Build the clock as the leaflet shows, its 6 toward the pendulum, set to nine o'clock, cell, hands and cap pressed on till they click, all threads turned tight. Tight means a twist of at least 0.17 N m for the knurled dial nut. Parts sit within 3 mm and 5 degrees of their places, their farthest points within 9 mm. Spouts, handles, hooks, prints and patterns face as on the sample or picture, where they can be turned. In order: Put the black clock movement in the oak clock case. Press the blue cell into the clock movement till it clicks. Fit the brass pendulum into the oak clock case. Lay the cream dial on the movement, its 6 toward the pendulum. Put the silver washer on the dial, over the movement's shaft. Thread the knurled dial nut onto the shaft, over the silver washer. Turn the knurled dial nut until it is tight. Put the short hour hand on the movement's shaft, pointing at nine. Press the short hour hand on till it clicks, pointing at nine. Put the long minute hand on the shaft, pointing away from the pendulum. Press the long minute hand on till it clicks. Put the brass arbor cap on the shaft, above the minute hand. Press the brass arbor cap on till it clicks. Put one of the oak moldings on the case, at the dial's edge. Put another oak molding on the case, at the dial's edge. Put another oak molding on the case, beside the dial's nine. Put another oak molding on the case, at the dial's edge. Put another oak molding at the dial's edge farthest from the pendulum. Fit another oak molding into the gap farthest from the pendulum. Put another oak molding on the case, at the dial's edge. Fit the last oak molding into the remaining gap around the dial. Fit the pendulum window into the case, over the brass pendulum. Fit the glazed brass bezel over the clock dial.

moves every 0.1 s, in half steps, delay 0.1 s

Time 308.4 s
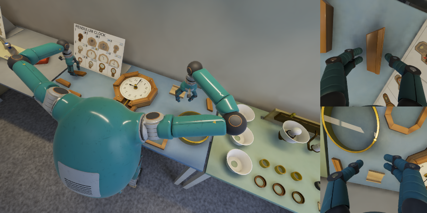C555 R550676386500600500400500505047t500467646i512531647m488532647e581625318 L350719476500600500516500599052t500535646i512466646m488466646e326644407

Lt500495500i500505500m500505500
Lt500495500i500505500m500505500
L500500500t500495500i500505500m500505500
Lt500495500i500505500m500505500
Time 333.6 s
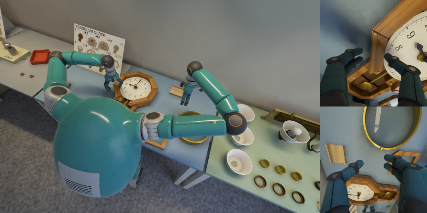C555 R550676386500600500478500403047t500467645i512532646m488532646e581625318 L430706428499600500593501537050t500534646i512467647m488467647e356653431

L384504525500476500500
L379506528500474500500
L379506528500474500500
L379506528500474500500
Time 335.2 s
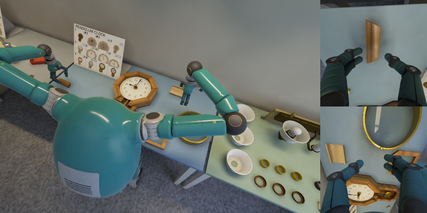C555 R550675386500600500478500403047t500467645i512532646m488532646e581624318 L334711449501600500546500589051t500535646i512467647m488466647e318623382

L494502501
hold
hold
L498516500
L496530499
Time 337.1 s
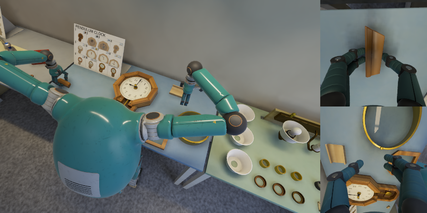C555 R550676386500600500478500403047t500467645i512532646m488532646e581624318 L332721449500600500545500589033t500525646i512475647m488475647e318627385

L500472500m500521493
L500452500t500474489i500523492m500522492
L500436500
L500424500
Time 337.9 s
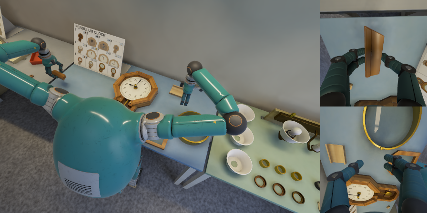C555 R550676386500600500478500403047t500467645i512532646m488532646e581624318 L332699449500600500545500589031t500524645i512475647m488475646e319619379

hold
L500500500
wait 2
B499499500
B497495498
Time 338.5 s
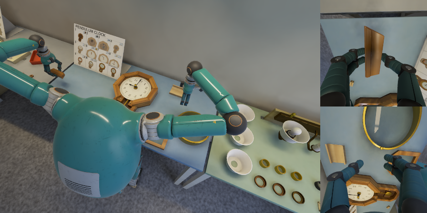C555 R550676386500600500478500403047t500467645i512532646m488532646e581624318 L332697449500600500545500589031t500524645i512475647m488475646e319619378

R500500498 B494491496
B491487494
B489483493
B487480491
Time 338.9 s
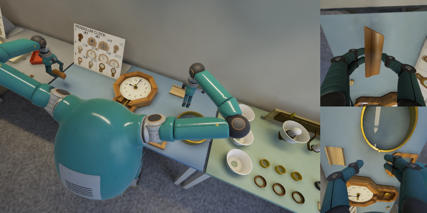C555 R554676380500600500476500403047t500467645i512532646m488532646e585624311 L338697447500600500547500588031t500524645i512475647m488475646e324619376

B485477489
B483474488
B482472487
B480470486
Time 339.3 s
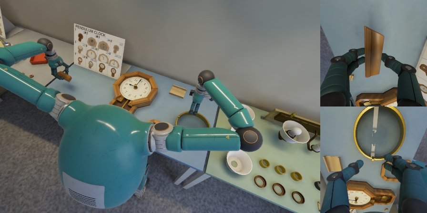C555 R564676367500600500473500404047t500467645i512532646m488532646e593624296 L350697441500600499550501587031t500524645i512475647m488475646e335619370

B478467485
B477465485
B476464484
B476463483
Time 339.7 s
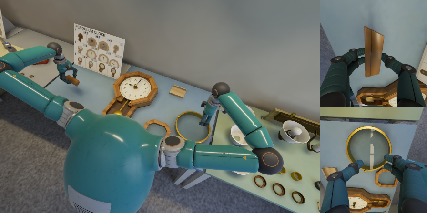C555 R576676351500600500469500405047t500467645i512532646m488532646e601624281 L365697433500600499553501585031t500524645i512475647m488475646e345619364

L500500500 B475463483
B475462483
B475462482
B475462482
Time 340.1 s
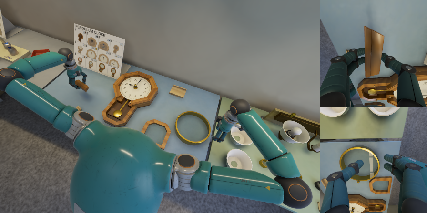C555 R590676329500600500464500407047t500467645i512532646m488532646e611624258 L383697422500600499557501582031t500524645i512475647m488475646e360619354

B475464483
B476465484
B478466485
B479468486
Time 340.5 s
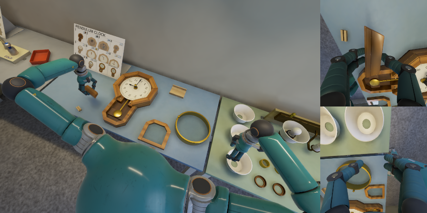C555 R603676306500600500459500409047t500467645i512532646m488532646e620624234 L401697410500600500561500579031t500524645i512475647m488475646e374619343

B480470486
B482472487
B484475489
B486478490
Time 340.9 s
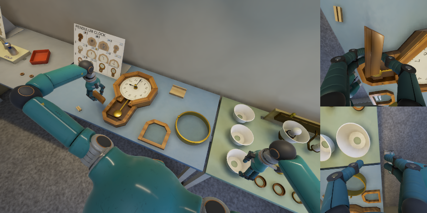C555 R612676287500600500456500410047t500467645i512532646m488532646e627624215 L416697399500600500565500576031t500524645i512475647m488475646e386619334

B488482491
B490485493
B492489495
B495492497
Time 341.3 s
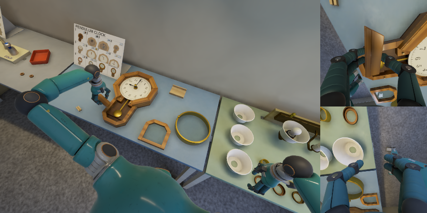C555 R618676275500600500453500412047t500467645i512532646m488532646e630624202 L425697393500600500567500574031t500524645i512475647m488475646e393619328

B497496498
hold
hold
hold
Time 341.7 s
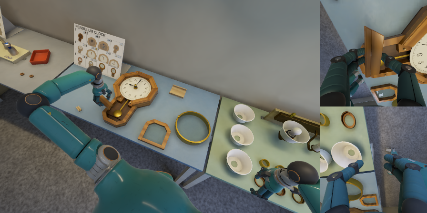C555 R619676272500600500453500412047t500467645i512532646m488532646e631624199 L427697391500600500567500574031t500524645i512475647m488475646e395619327

hold
hold
L515504507500496500500
L534510516500490500500
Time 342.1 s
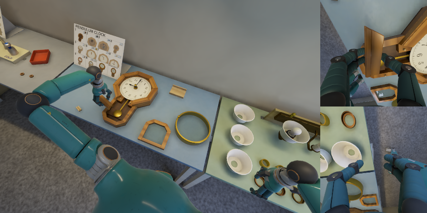C555 R619676272500600500453500412047t500467645i512532646m488532646e631624199 L427697391500600500567500574031t500524645i512475647m488475646e395620328

L558518528500482500500
L579524538500476500500
L588528542502474500500
L584526541502474500500
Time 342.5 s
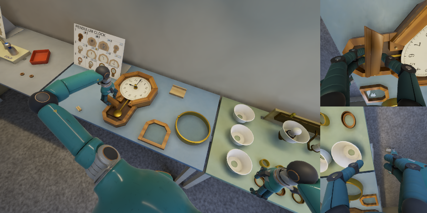C555 R619676272500600500453500412047t500467645i512532646m488532646e631624199 L438700397500600499558501582031t500524645i512475647m488475646e398628336

L568520532500480498500
L543512520500488498500
L521506510502494500500
hold
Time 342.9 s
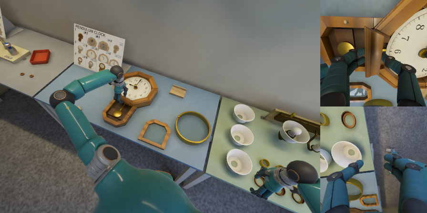C555 R619676272500600500453500412047t500467645i512532646m488532646e631624199 L453705404500600500545500589031t500524645i512475647m488475646e405639347

hold
Lt500475490i500523491m500523492
L500500500
L503504505500498500500
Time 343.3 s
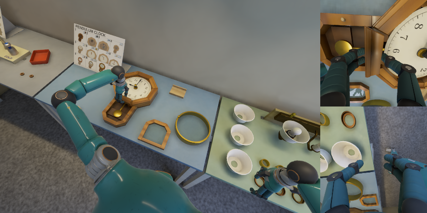C555 R619676272500600500453500412047t500467645i512532646m488532646e631624199 L453705404500600501544500590031t500524645i512475646m488475646e405639348

L508510510
L507512509500498500500
L505512507
L503512507
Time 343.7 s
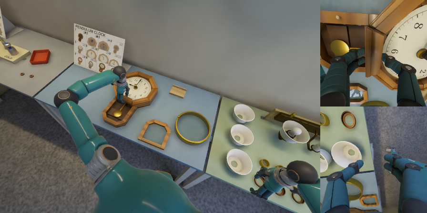C555 R619676272500600500453500412047t500467645i512532646m488532646e631624199 L455707406500600501543500590031t500524645i512476646m488476646e406641349

L503512505
L502514502
L500514500
L500510500
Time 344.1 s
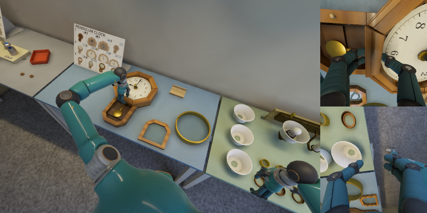C555 R619676272500600500453500412047t500467645i512532646m488532646e631624199 L455710407500600500543500590031t500524645i512476646m488476646e407643350

hold
hold
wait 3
L502498500
hold
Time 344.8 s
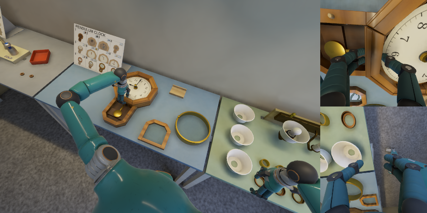C555 R619676272500600500453500412047t500467645i512532646m488532646e631624199 L455711407500600501543500590031t500524645i512476646m488476646e407643350

hold
L502506498
L502514498
hold
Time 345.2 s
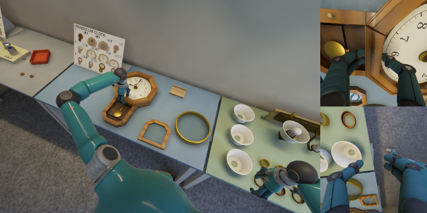C555 R619676272500600500453500412047t500467645i512532646m488532646e631624199 L455711407500600501543499590031t500524645i512476646m488476646e407643350

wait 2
Lt500487496i500512497m500511497
L502500498t500501500i500501500m500501500
Lt500501500i500499500m500499500
Lt500502500i500497500m500497500
Lt500503500i500496500m500496500
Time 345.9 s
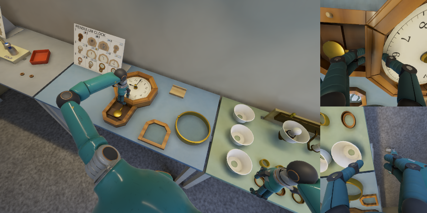C555 R619676272500600500453500412047t500467645i512532646m488532646e631624199 L455712407500600501543499590035t500527646i512474647m488474647e407643350

Lt500506500i500494500m500494500
Li500496500m500496500
L498496500
L498480500
